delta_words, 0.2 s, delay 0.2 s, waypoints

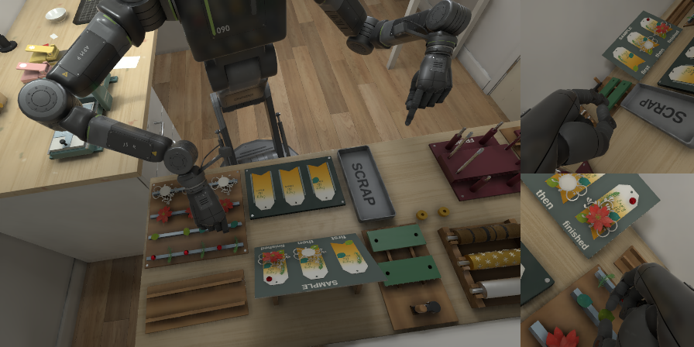R -175 715 267, 2 100 -4, 44 -5 -90, 4, tips 17 33 106, 18 60 107, 6 44 68, -10 41 61, -21 40 55. L 357 585 515, -9 96 -26, 29 28 92, 0, tips 33 -78 94, 29 -110 122, 6 -40 64, -10 -38 59, -22 -38 55. Base. Camera 747, -8 86 50, 100 9 0

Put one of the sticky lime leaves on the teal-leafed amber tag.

R right 85 up 15 away 49 tipaway 0 close 2t500501499i500498499m500500500r500499500l500500500 L right 0 tipaway 0t500500500i500500500m500500500r500501501l500500500 B500500500
